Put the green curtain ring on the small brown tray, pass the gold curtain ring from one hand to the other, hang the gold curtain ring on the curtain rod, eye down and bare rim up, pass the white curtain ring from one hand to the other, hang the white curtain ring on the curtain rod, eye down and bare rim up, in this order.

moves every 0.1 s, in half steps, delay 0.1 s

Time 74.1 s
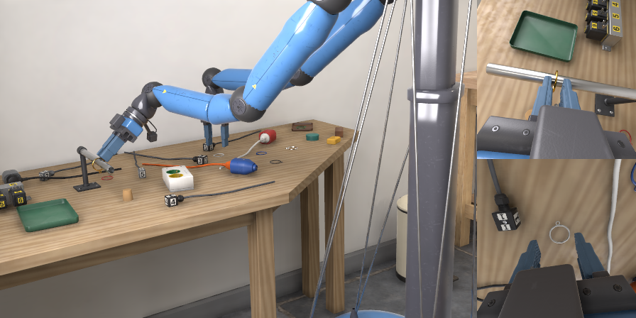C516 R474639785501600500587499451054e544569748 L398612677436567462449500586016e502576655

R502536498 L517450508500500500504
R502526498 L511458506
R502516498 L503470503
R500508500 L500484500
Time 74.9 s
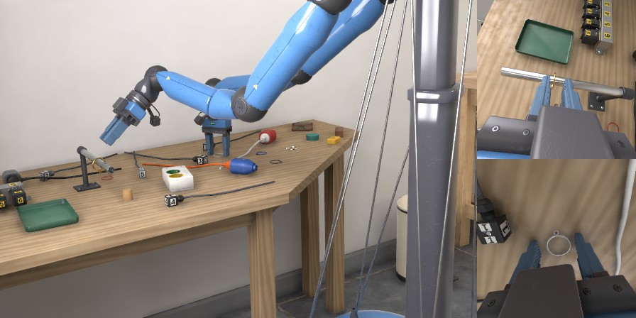C516 R475645785500600500587500452054e543568749 L400603678436567462449500586020e503576656

hold
hold
hold
hold
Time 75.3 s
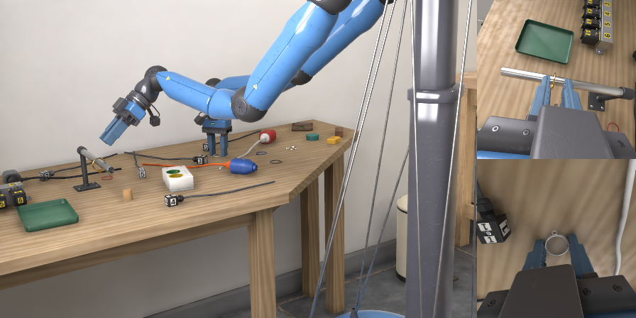C516 R475645785500600500587500452037e543568749 L400603678436567462449500586020e503576656

hold
hold
R500482492498498500500 L514496501505504497500
R497460477494496499500 L529492500512510492500
R490450444485490501500 L543488499519514490500
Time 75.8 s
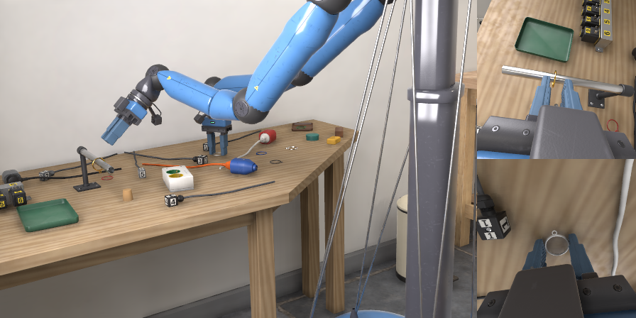C516 R474641782500600498588499453037e544570747 L403602679437570467452497588020e505579654

R484452415479484502500 L554486498523516487500
R483456400476480499500 L558486498526518485500
R482456398476480499500 L557486500526518485500
R481456400475480501500 L559486501526518485500
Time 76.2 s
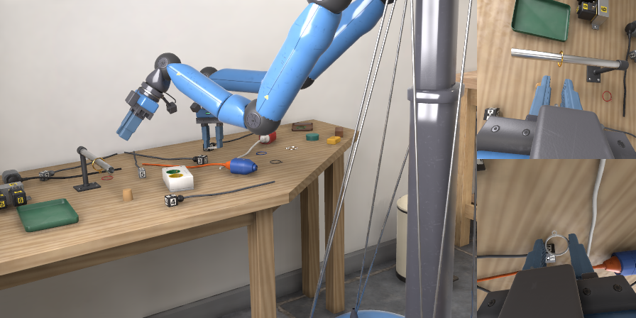C516 R470631762501598482594493466037e543571742 L416599678442581490463485592020e512585647

R483456400473480500500 L559484501526518485500
R482454398473482502500 L559484501526518485500
R482454398473482502500 L561484501528518486500
R481454400475482503500 L562482499528518486500
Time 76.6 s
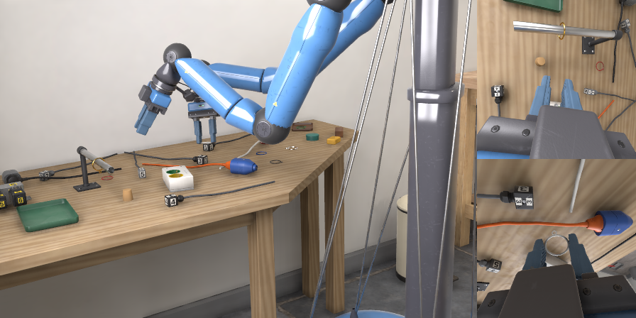C516 R466621740504593464598489482037e540569737 L429595679451586514473470592020e517589640

R481454400474482505500 L560482499526518485500
R482454398474482507500 L562482499526520485500
R481454400474484507500 L561482501526520485500
R483454402474484507500 L559482501526518485500
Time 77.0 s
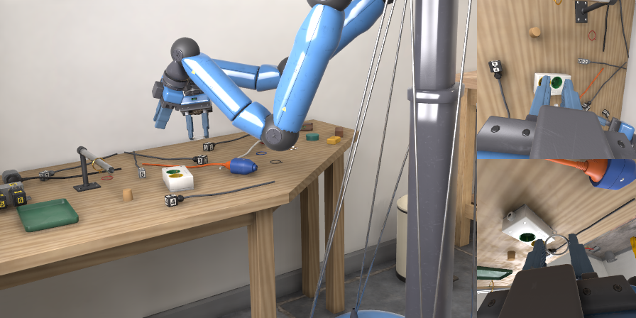C516 R462611718506585448600491497037e536567732 L442591679463585537483454587020e521592635

R483454402474484509500 L559484503528518484500
R484456404474484509500 L554488508528518484500
R484460415476486507500 L547494510526518485500
R487468438483490504500 L535502516525518487500
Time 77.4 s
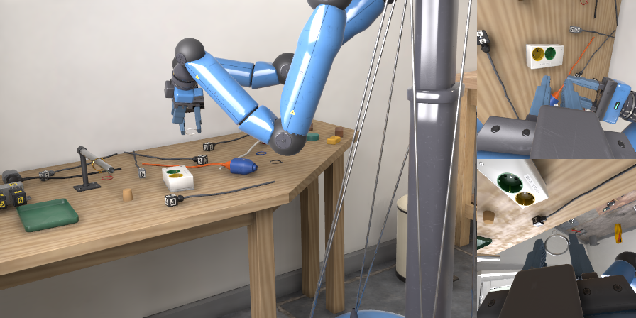C516 R459603699508575435600497509037e533564727 L453588680477580556488441580020e524593631

R493480459489494504500 L524508520523516489500
R496490481 L514510521517512489500
R499498494498498500500 L504510517511508494500
hold
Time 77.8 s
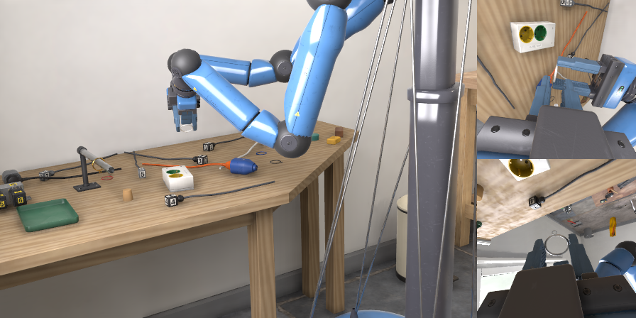C516 R457599691509571430599500513037e531562725 L458590684490572569491430571020e527594629

R502498500500500500500 L502502502
R502498500
L500500500500500498500
hold
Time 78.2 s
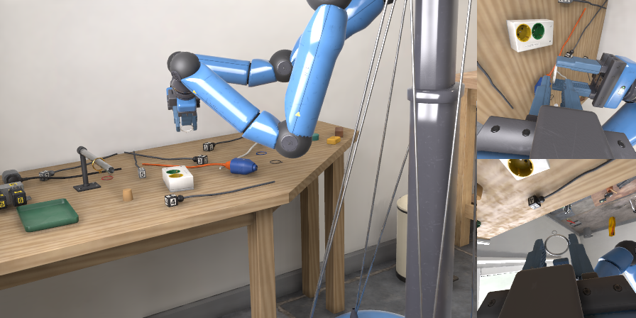C516 R457599691510571430599500514037e531562725 L458591684491571570491429570020e527594629

L500500500500500500500
hold
R500500500 L500510508
L500520516
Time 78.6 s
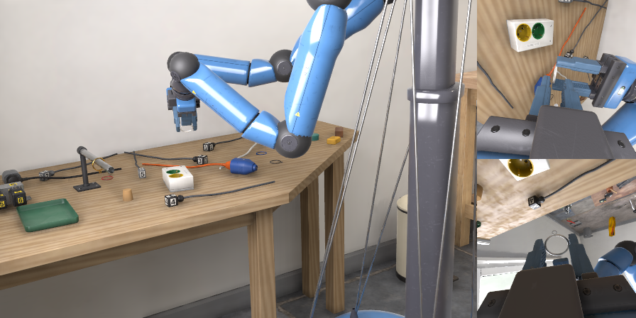C516 R457599691510571430599500514037e531562725 L457592685491571570491429570020e527594629

L502524521
L500520518
L500512510
hold
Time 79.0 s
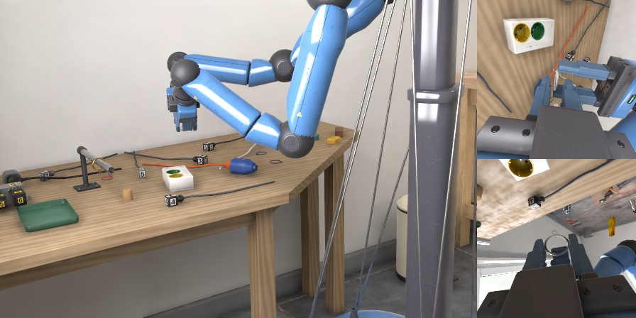C516 R457599691510571430599500514037e531561725 L457596689491571570491429570020e529595629

hold
L500498500500500500480
hold
L502500500
hold
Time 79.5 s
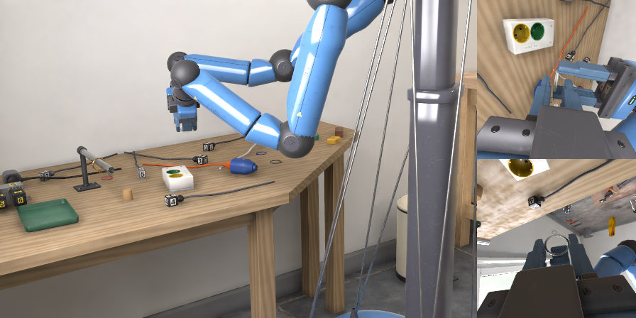C516 R457599691510571430599500514037e531561725 L457596689491571570491429570009e529595629

hold
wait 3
R500500500500500500517
hold
hold
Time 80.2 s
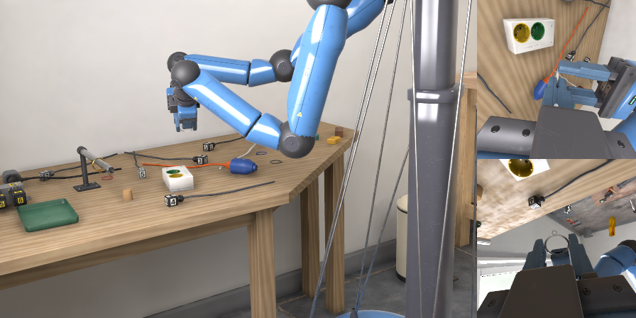C516 R457599691510571430599500514037e531562725 L458596689491571570490429570002e529595629

hold
hold
hold
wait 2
R500490508
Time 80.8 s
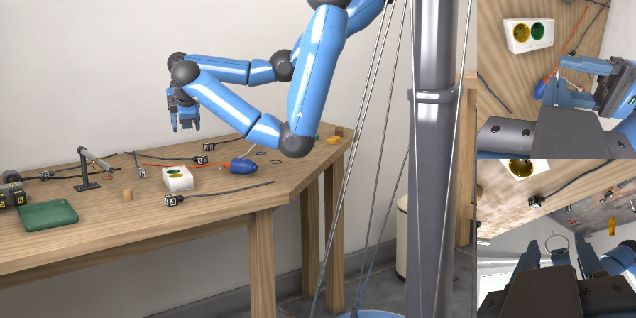C516 R457599691510571430599500514054e531561725 L458596689491571570491429570002e529595629

R497474524
R495466532
R497470530
R497478522 L492502492496498499500
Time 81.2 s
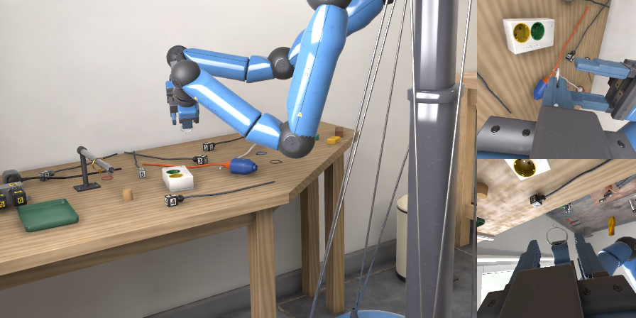C516 R456594696510571430599500513054e530560727 L458596689491571570491429570002e529595629

L478508479491496496500
L463514463483492494500
L450520450475488492500
R500500500 L441522442472486490500
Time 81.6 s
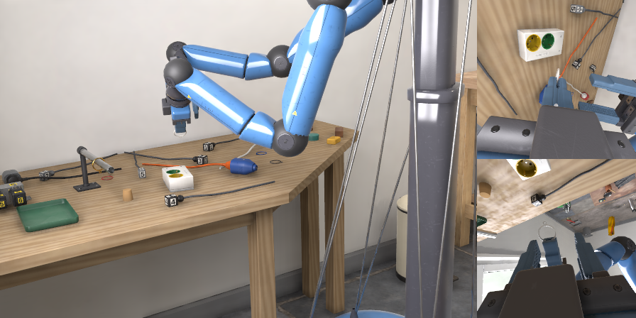C516 R456592698510571430599500514054e529559728 L450599682490579560484439577002e523593630

L440522440472484490500
L440522440470484489500
L442522440470484489500
L442520440471484492500
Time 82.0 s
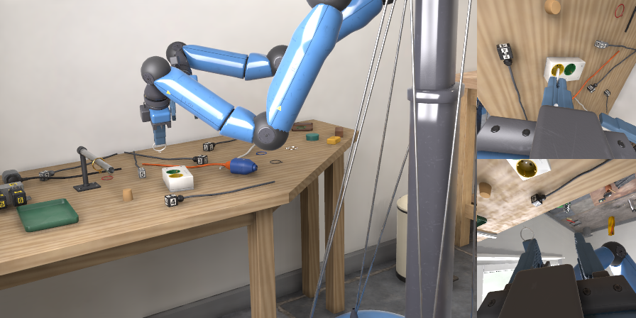C516 R456592698510571430599500514054e529559728 L436604668492591540469459586002e511588631

L442520440471486492500
L440520440469486491500
L440520440469484491500
L440520446471486492500
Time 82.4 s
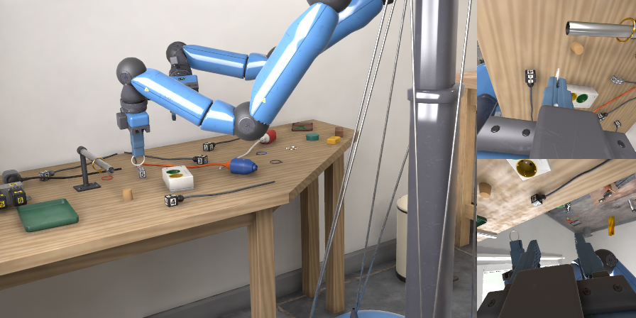C516 R456592698510571430599500514054e529559728 L425608657495598521459479589002e502583632

L445518453473488492500
L452514465477488495500
L465508480484492497500
L479504491490496500500
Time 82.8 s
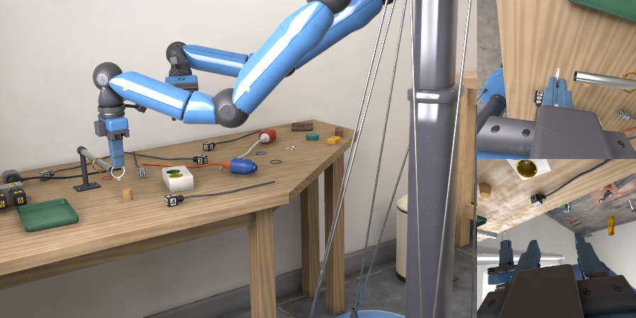C516 R456592698510571430599500514054e529559728 L413612647500600503450498586002e491574633

L493500496496498501500
L500500500
hold
L500500500
L496500509
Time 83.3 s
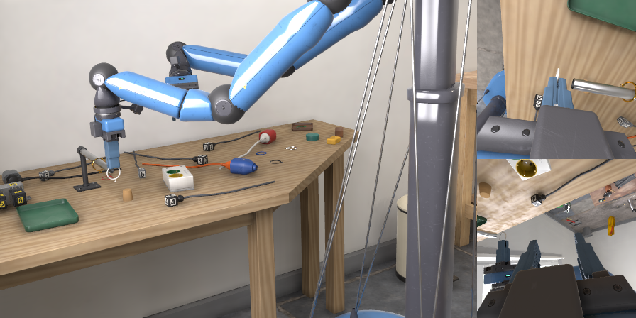C516 R456592698510571430599500514054e529559728 L412613647500600500449500586002e488572634

L489500522
L485498531
L482498535
L480500536
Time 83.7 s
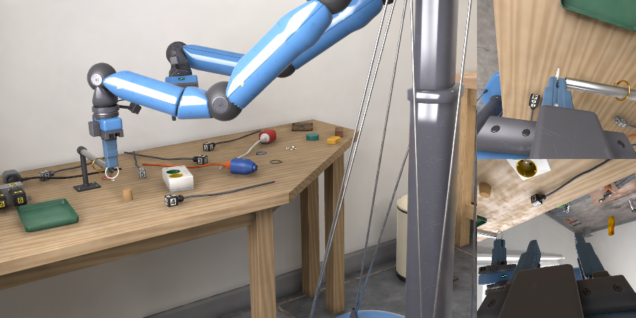C516 R456592698510571430599500514054e529559728 L409613652500600500449500586002e485568637

L474498541
L474498543
L477500540
L480502535
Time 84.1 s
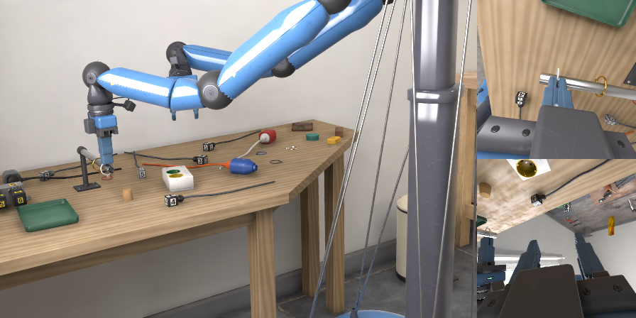C516 R456592698510571430599500514054e529559728 L404613660500600500449501586002e481563641

L484504527
L490502516500498500514
L496500507
hold
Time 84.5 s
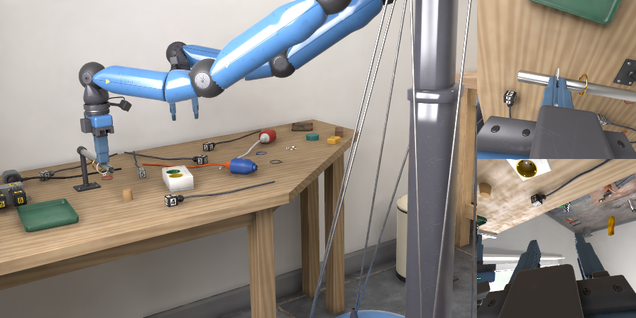C516 R456592698510571430599500514054e529559728 L401614666501600500448501585003e477556644

hold
hold
hold
hold
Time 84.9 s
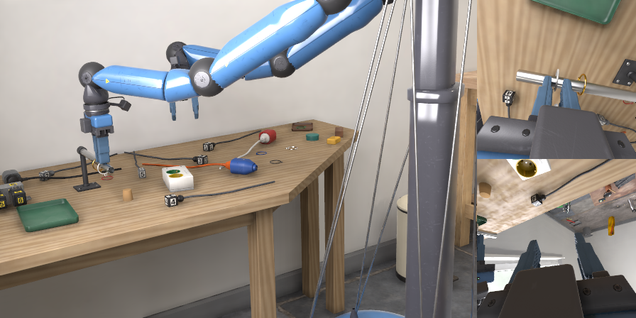C516 R456592698510571430599500514054e529559728 L401614666501600500448501585016e477556644

hold
hold
L500480500
L498460498500500500540
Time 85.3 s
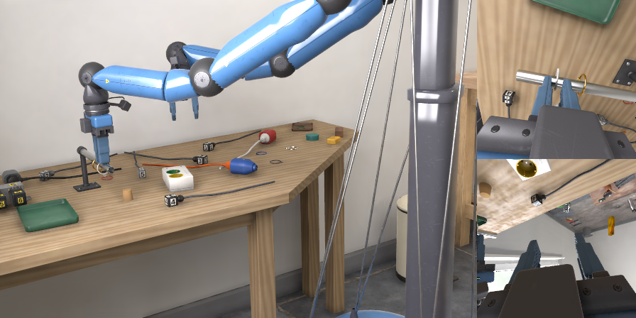C516 R456592698510571430599500514054e529559728 L401613666501600500448501585016e477556644

L493442486502500502540
L486432472500500500540
L483434467500500500540
L483444467500500500536
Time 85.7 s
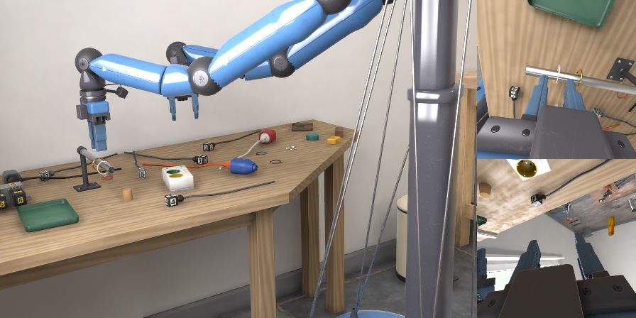C516 R456592698510571430599500514054e529559728 L398600662500600500448500585042e474553642

L487460475
L491474484
L497488493
L500496498
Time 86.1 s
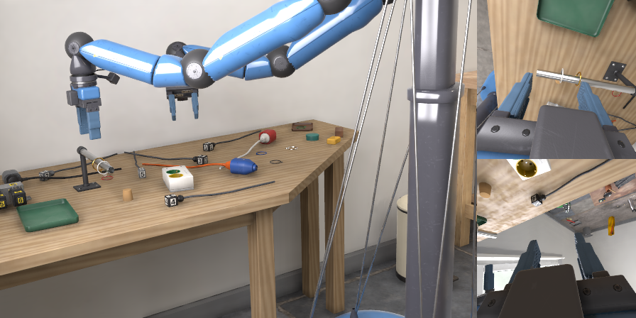C516 R456592698510571430599500514054e529559728 L396593657500600500448500585071e472550640

hold
hold
hold
L500498500
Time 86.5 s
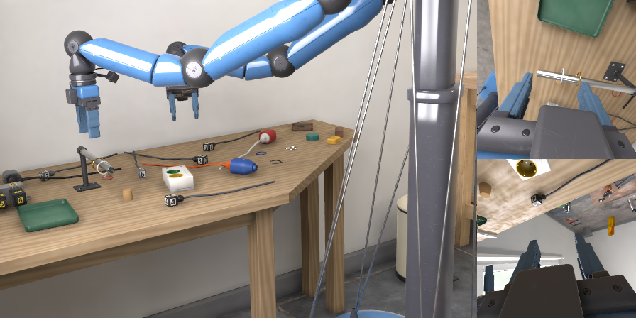C516 R456592698510571430599500514054e529559728 L396593657500600500448500586071e472550640

hold
hold
hold
hold
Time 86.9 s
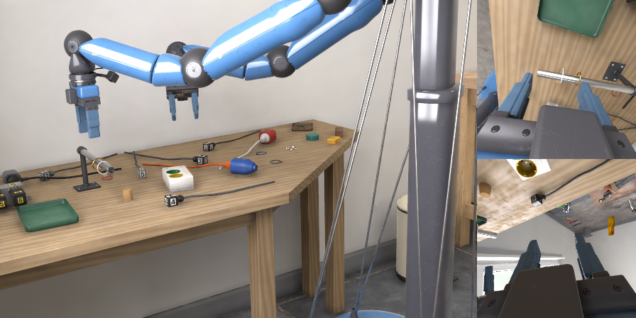C516 R456592698510571430599500514054e529559728 L396592657500600500448500586071e472549640

done
